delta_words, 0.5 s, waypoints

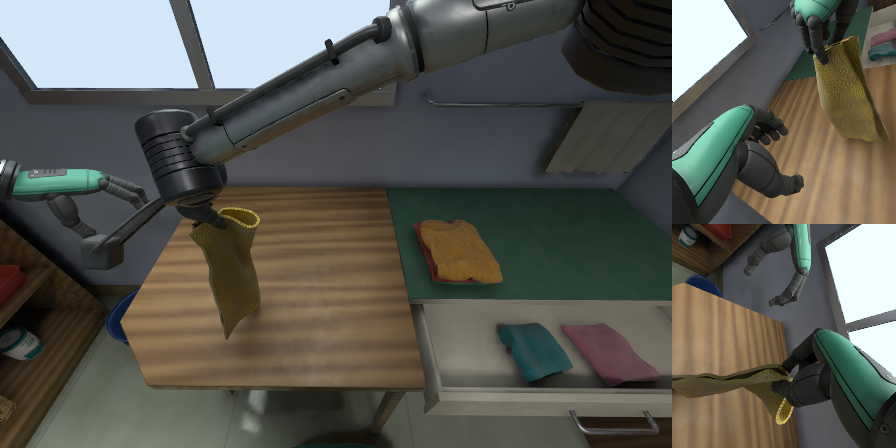R -197 301 316, 14 93 33, -80 -8 59, 0, tips 15 35 125, 17 50 124, 7 45 63, -10 43 56, -22 42 51. L -376 334 336, 26 97 1, -73 20 -65, 60, tips 15 -9 125, 21 -84 125, 4 -84 125, -13 -84 121, -28 -87 109. Base. Head 0 41. Camera 1376, 0 70 71, 100 0 0

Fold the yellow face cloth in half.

R right 0 tipaway 0t504538481i506470481m500500500r500500500l501499501 L open 1t500499500i500500500m500500500r500500500l500501500 B500500500 E500500
